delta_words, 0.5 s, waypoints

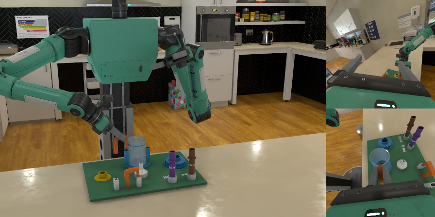R -161 498 1321, 70 69 21, 29 -1 -96, 13. L 4 218 1399, -60 7 -79, -70 43 57, 110. Base. Camera 1515, 0 28 96, 100 0 0

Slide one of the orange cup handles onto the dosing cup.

R down 10 close 13 L right 0 B500500500
